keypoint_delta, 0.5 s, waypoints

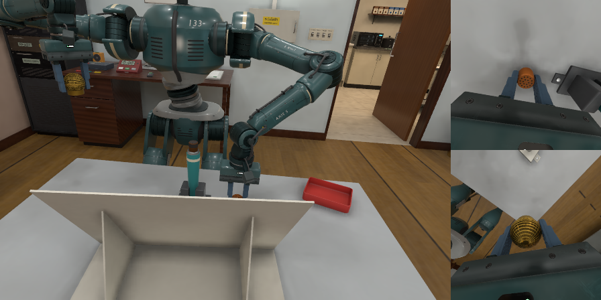R -413 195 744, 1 100 -1, -68 0 -74, 53. L 62 484 640, -1 100 0, -100 -1 7, 31. Base. Camera 506, 2 45 89, 100 -5 0

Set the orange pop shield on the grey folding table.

R500500499494500494507500508 L501502501484500500514500498 B500500500
